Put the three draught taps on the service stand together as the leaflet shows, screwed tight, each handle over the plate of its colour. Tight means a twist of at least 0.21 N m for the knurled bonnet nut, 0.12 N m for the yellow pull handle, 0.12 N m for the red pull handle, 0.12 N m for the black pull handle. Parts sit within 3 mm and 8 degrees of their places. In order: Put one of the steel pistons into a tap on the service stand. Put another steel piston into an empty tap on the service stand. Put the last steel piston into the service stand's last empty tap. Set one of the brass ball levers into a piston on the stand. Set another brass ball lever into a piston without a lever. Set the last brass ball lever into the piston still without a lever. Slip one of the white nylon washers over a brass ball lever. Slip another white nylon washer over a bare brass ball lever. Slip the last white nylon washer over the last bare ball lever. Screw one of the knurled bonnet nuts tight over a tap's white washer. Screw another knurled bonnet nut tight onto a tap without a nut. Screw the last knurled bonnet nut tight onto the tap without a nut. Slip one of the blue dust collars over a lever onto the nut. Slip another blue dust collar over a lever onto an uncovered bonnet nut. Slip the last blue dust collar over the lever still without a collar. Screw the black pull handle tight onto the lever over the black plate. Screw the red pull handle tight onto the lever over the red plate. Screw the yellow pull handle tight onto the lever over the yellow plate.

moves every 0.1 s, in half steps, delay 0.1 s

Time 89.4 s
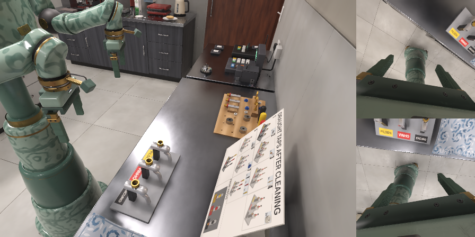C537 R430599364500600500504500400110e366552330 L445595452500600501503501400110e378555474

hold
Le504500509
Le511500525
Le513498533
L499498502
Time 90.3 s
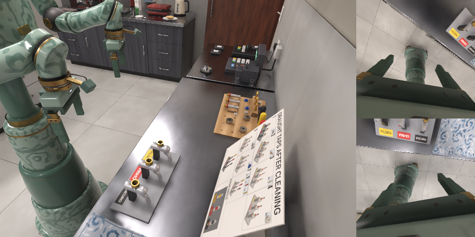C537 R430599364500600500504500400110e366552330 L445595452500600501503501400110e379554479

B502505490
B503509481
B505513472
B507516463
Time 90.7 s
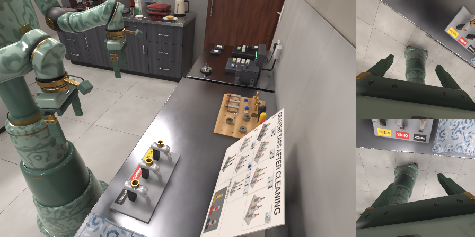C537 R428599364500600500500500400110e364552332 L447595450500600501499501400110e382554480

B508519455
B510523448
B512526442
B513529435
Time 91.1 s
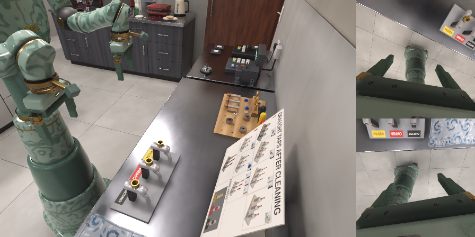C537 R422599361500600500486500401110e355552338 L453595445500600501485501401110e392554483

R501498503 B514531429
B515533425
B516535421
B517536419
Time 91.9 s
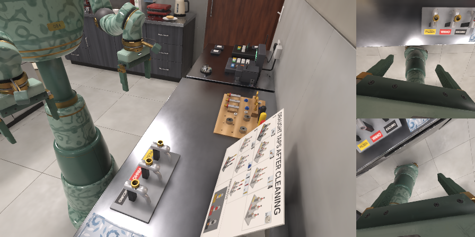C537 R403599361500600499443500418110e333552369 L468595422501600501443501418110e429554483

B516536419
B516534422
B515532426
B514531431
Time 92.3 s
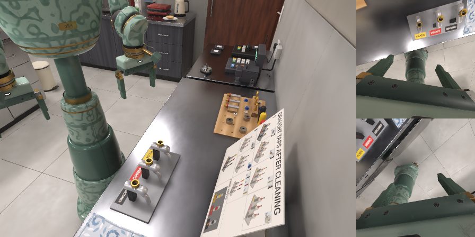C537 R393599364500600499424500435110e327552393 L471595406501600500424501436110e451554474

B513528436
B511525443
B509522450
B508519458
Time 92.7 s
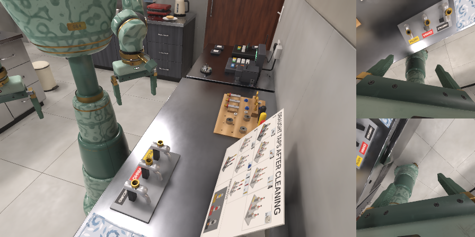C537 R387599368500600500414500449110e326552407 L471595396501600500414501450110e463554466

B507515466
B505511475
B503508483
hold
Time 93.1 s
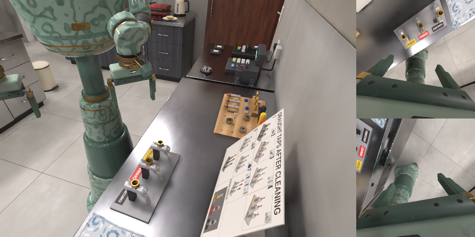C537 R384599369500600500410500457110e327552414 L470595391501600500410501457110e468554461

hold
hold
hold
hold
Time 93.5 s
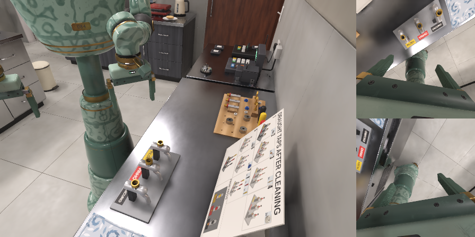C537 R384599370500600499410500457110e327552414 L470595391501600500410501457110e469554461

hold
hold
L505496499498500499500
L516492493498502496500e518496497
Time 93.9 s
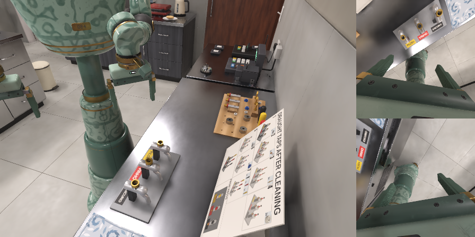C537 R384599370500600500410500457110e327552414 L470595391501600500410501457110e469554461

L529486487495506492500e535492493
L542480483494508490500e547488491
L556472480494508487500e560484489
L569466478493510484500e574476488
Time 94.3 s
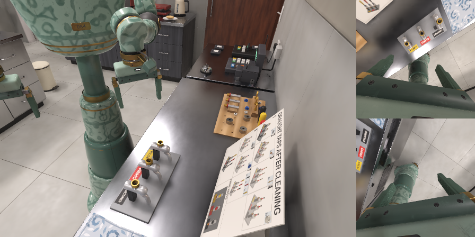C537 R384599370500600500410500457110e327552414 L479591387509600496408506462110e478552460

L581460478492510482500e588466489
L595454482493510480500e597456493
L608450490495510476500e604444497
L621444500498508476500e610432503
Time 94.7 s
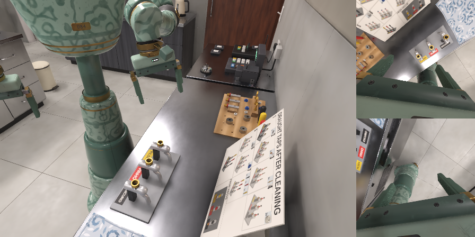C537 R384599370500600500410500457110e327552414 L495583384521597491407517467110e493546458

L633438512500504477500e612420511
L643434525504500477500e609410521
L651428543506494478500e603398534
L656424563509488482500e596392550
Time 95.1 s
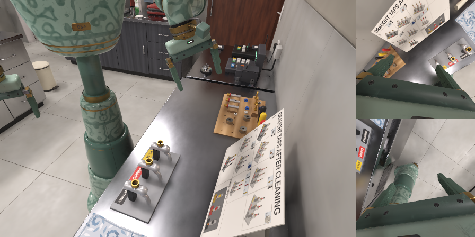C537 R384599370500600500410500457110e327552414 L528567389540591493412536469110e521524463

L655422583508482486500e585388565
L651422606509476489500e572390582
L641424626506472494500e556398594
L628432641505466499500e540404605
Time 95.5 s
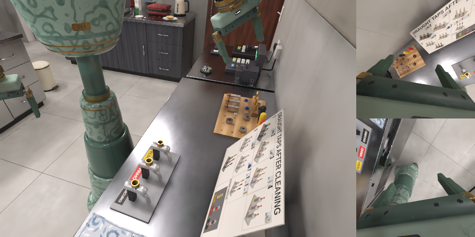C537 R384599370500600500410500457110e327552414 L560551411547588505421545458110e537501480

L608440655502462504500e524414612
L588452662497458510500e509432617
L562466662494456515500e497450619
L540480656491458518500e485466615
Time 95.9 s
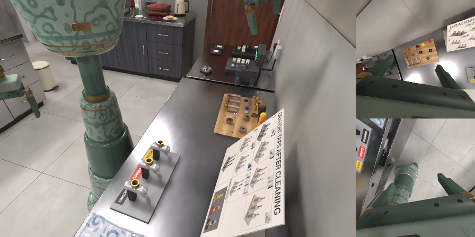C537 R384599370500600500410500457110e327552414 L577542440540590515432541439110e540488499

L519496644489460519500
L502508629486462520500
Re501500498 L487516611483464520500e464504588
L477522593482468522500e461516577
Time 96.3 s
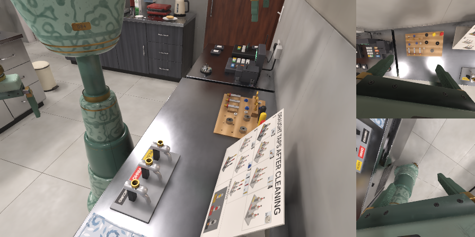C537 R384599370500600500410500457110e327552414 L579542473520597514451522416110e532483527

L473526572482472522500e465520563
L472526558484476519500e468518551
L474522543486482515500e471520541
L478518529490486513500e478516529
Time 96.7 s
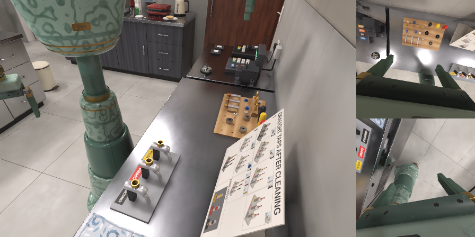C537 R384599370500600499410500457110e327552414 L573548485505600503465505407110e525488539

L484512516493490508500
L492506509
L496502502499498502500
hold
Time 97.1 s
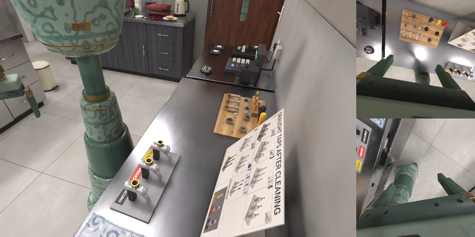C537 R384599370500600500410500457110e327552414 L571550488502600500469501405110e523489541

hold
hold
R500502500 L500502500
R500508500e493504491 L500508500e503494499
R500516500e489508487 L500516500e503492499
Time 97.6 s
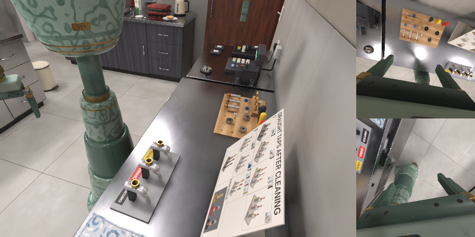C537 R384599370500600499410500457110e327552414 L571551488501600500470501405110e523489541

R499524502e488516488 L498522499e503500499
R497528501e490522489 L498528499e501510498
R500536500e491530488 L500536500e502518497
R500542500e491534488 L500542500e502522497
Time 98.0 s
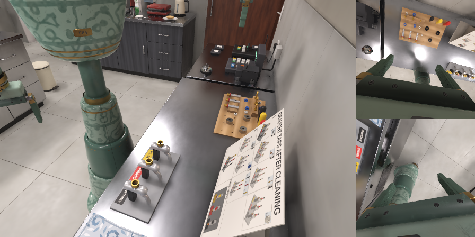C537 R384606370500600500410500457110e325557411 L571557488501600500469501405110e524490541

R500548500e492536490 L500548500e502526497
R500554500e494536494 L499554502e503526495
R500548500e494536494 L499548502e502528497
R499540502e494536494 L500540500e501530498
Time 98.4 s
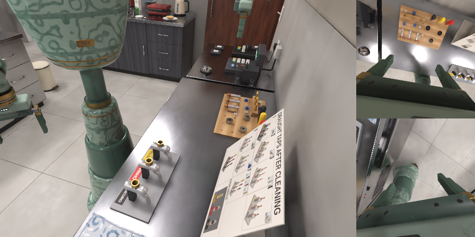C537 R384616370500600500410500457110e324563410 L571567488501600501469501405110e524494540

R499538502e494536494 L500540500e501532498
R498540499e495536492 L500540500e501532498
R500542500e495536492 L499542502e501532498
R500544500e497538493 L499542502e501532498
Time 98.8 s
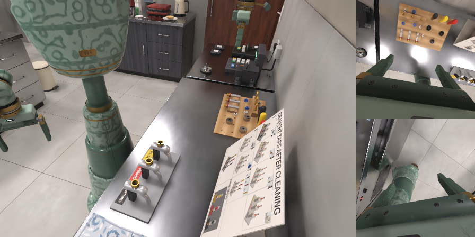C537 R384624370500600499410500457110e323571409 L571575488501600500469501405110e525501539

R500542500e497538493 L500540500e501534498
R498542499e497538493 L500542500e502534497
R498540499e497538493 L498542499e501534498
R499542502e496538495 L498542499e501534498
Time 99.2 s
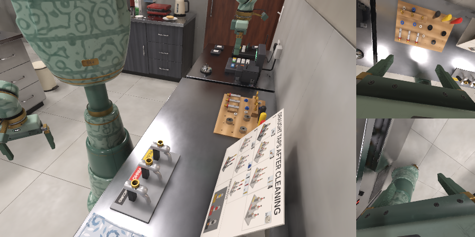C537 R384635370500600500410500457110e322581407 L571586488501600500469501405110e525510539

R501542503e497538493 L499542502e501534498
R500542500e497538493 L499540502e501536498
R498538499e497538493 L500540500e501534498
R498542499e497538493 L500542500e502534497
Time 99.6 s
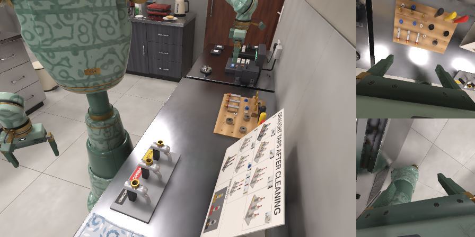C537 R384643370500600500410500457110e321587406 L571593488501600501469501405110e525515538

R500542500e497538493 L500542500e500534496
R500540500e497538493 L500540500e500534496
R500542500e497538493 L500542500e500534496
R500542500e497538493 L500542500e500534496
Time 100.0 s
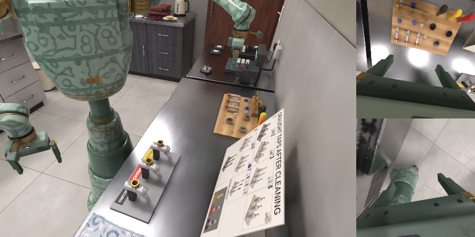C537 R384653370500600499410500457110e320597404 L571604488501600500469501405110e525524537

R499544502e497538493 L499544502e500534496
R499542502e495538492 L499540502e500534496
R500542500e496538491 L500540500e500534496
R500540500e498538492 L500542500e501534494
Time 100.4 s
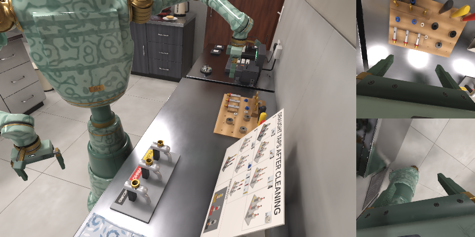C537 R384661370500600499410500457110e320603403 L571612488501600501469501405110e525530537

R500542500e497538493 L498542499e501534494
R500544500e497538493 L498544499e501532494
R498542499e498538492 L499542502e501532494
R497542501e496538491 L499542502e501532494
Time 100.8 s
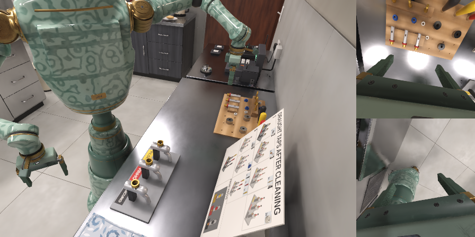C537 R384671370500600499410500457110e319613401 L571622488501600501469501405110e525539535

R499544502e496538491 L500542500e501532491
R502542501e497538489 L500542500e501530491
R500542500e497538489 L500542500e501530491
R498542499e496536488 L500542500e501528491
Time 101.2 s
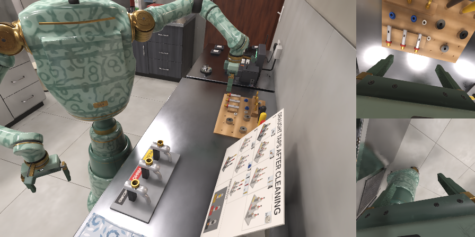C537 R384679370500600499410500457110e318619400 L571630488501600501469501405110e525544534

R498538499e496534488 L499538502e499526490
R500532500e495532485 L499532502e498522492
R502524501e495526485 L500524500e498518492
R500518500e496516488 L499518502e501508491
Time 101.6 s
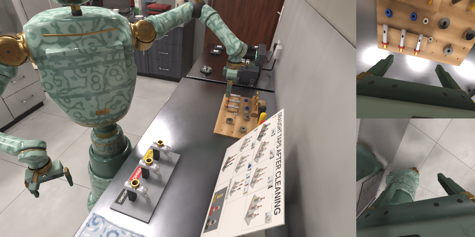C537 R384687370500600499410500457110e317628396 L571638488501600501469501405110e525550532

R500510500e498504492 L499510502e501498491
Re499498495 Le501496494
hold
hold
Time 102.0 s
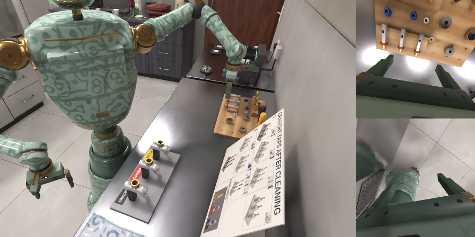C537 R384688370500600499410500457110e316628395 L571640488501600501469501405110e525549531

hold
Le497518512
L500500500e497536521
Le497540521
Le496536519
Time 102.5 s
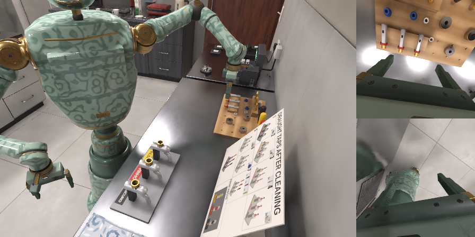C537 R384689370500600500410500457110e316629395 L571640488501600500469501405110e524553533

Le497538517
Le499540513
Le496540514
L500500500e495538513
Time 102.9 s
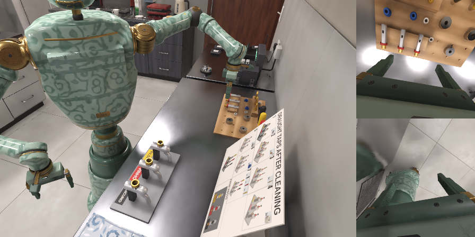C537 R384689370500600499410500457110e316628395 L571640488501600500469501405110e523563537

Le497538510
L500498500e499538506
Le495536509
Le497540505
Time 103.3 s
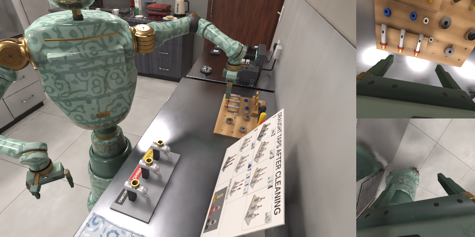C537 R384689370500600499410500457110e316628395 L571640488501600500469501405110e523569539

Le498540503
L500498500
hold
hold
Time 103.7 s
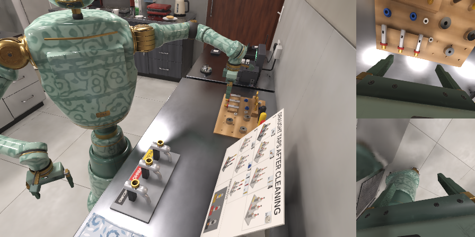C537 R384689370500600499410500457110e316628395 L571640488501600500469501405110e522576540

hold
L498512499500500500460e501508498
L497526501500502500460e500510500
L496534500500502500460e500508500
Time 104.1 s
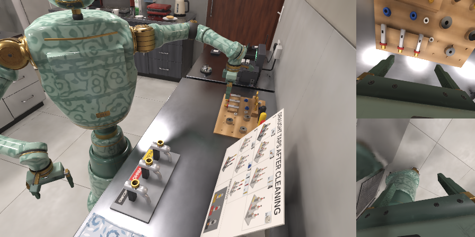C537 R384689370500600500410500457110e316629395 L571642488501600500469501405075e522577540

L496538500500500500460e504506498
L496538500500500500466
L497538501
L496538502
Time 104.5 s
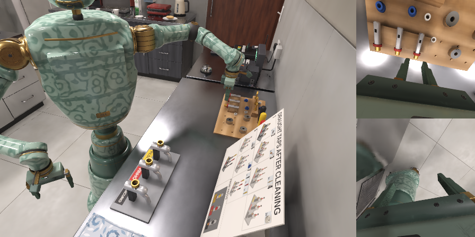C537 R384689370500600499410500457110e316628395 L570651488501600501469501405032e523578539

L496538500
L496536500
L497534501
L497530501
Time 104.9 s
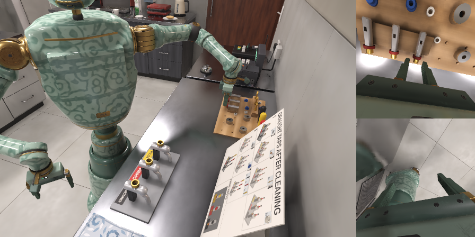C537 R384689370500600500410500457110e316628395 L569658488501600501469501405032e524578538

L497524501e504506493
L500512500e502508497
hold
hold
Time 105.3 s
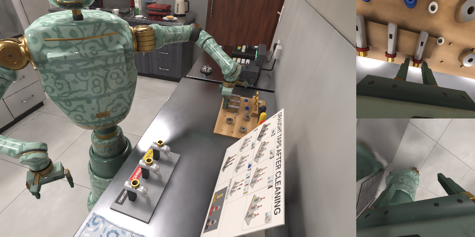C537 R384689370500600500410500457110e316629395 L569662487501600501469501405032e525579537

L499500502500500500476
hold
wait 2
L500498500
L500486500
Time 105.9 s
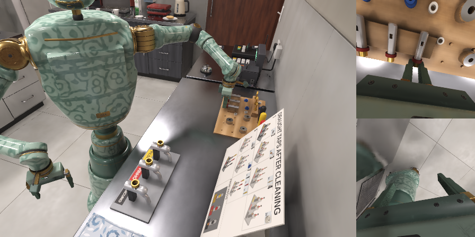C537 R384689370500600500410500457110e316629395 L569662488501600501469501405014e524579537

L500474500
L498470499
L498472499
L500482500
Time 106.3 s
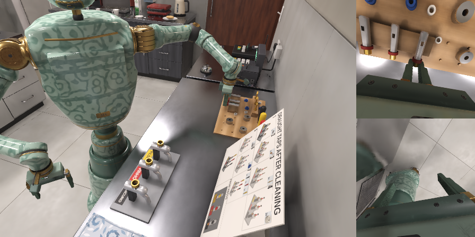C537 R384689370500600499410500457110e316629395 L569657488501600501468501405014e523579538

hold
hold
hold
L491484492
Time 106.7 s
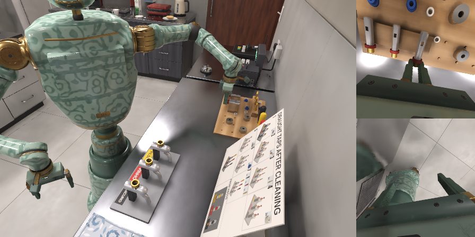C537 R384689370500600500410500457110e316629395 L569656488501600501469501405014e523578538

L479470481
L456468457e501498498
L435474433499500502500e509498489
L423478422499502502500e515494479
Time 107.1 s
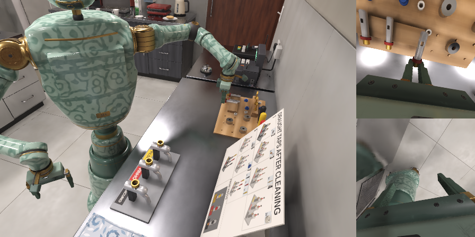C537 R384689370500600499410500457110e316629395 L561650479501600500469501405014e524578538

L422480421e525492470
L420482420e530494462
L420480420e535494453
L420480420e538494444
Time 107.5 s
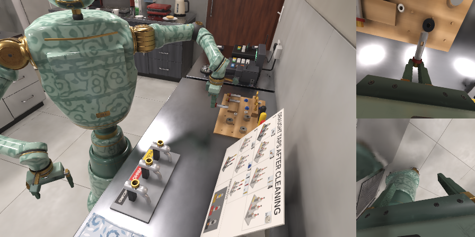C537 R384689370500600499410500457110e316628395 L547647464501600501468501405014e528576533

L420480420e540496433
L420480420
L420480420
L420480420
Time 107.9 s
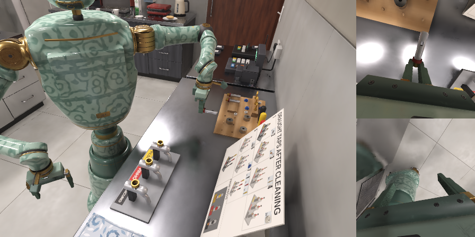C537 R384689370500600499410500457110e316629395 L530642447501600500468501405014e536575519

L419480421
L420480420500502500500e524484386
L420480420
L422480421
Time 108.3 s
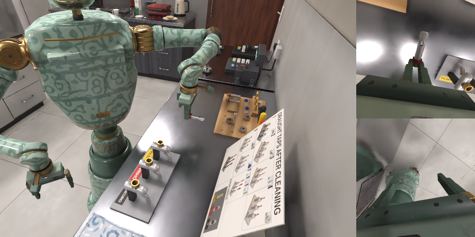C537 R384689370500600499410500457110e316629395 L511638427501600501467501406014e543572490

L421480422
L422480421
L421480418
L420480420
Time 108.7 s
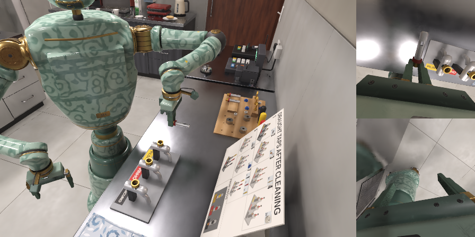C537 R384689370500600499410500457110e316629395 L495634410501600501467501406014e540568464

L420478420
L420478420
L423480419
L423480419
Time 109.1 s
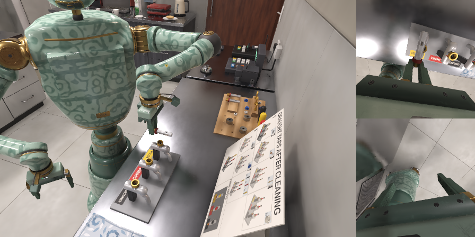C537 R384689370500600499410500457110e316629395 L480631395501600501467502406014e532565446

L421478418497502501500
L423478419
L423480419
L423490419
